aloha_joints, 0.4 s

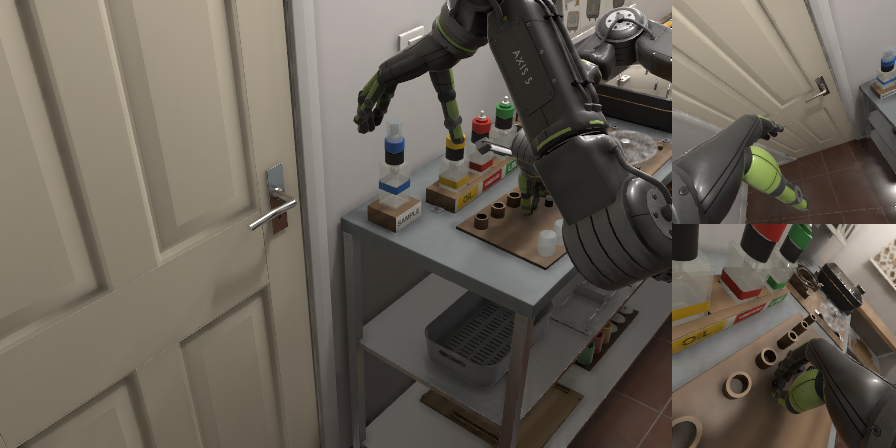R joints 100 26 -125 104 -99 94 -16, 438 -212 26, -1 0 -100, 5 -100 0, 13, tips 15 31 124, 24 58 125, 6 59 125, -10 40 66, -21 39 59. L joints 131 60 -86 91 92 -98 31, 462 339 442, 0 0 -100, -100 0 0, 96, tips 15 12 123, 21 -106 124, 4 -106 125, -13 -107 122, -28 -104 102. Torso joints 457. Base. Camera 117 1093 831, 45 -71 -54, -86 -51 -4
[2.286, 1.051, -1.498, 1.584, 1.609, -1.703, 0.540, 1.00, 0.015, 0.012, 0.123, 0.021, -0.106, 0.124, 0.004, -0.106, 0.125, -0.013, -0.107, 0.122, -0.028, -0.104, 0.102, 1.740, 0.456, -2.175, 1.808, -1.725, 1.646, -0.276, 0.13, 0.015, 0.031, 0.124, 0.024, 0.058, 0.125, 0.006, 0.059, 0.125, -0.010, 0.040, 0.066, -0.021, 0.039, 0.059, 0.457, 0.000, 0.000, 0.000]

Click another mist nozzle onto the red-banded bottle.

[2.287, 1.052, -1.498, 1.585, 1.609, -1.704, 0.540, 1.00, 0.015, 0.012, 0.123, 0.021, -0.106, 0.124, 0.004, -0.106, 0.125, -0.013, -0.107, 0.122, -0.028, -0.104, 0.102, 1.790, 0.485, -2.157, 1.830, -1.705, 1.666, -0.324, 0.00, 0.015, 0.038, 0.122, 0.023, 0.054, 0.124, 0.006, 0.056, 0.124, -0.010, 0.040, 0.061, -0.020, 0.039, 0.055, 0.457, 0.000, 0.000, 0.000]
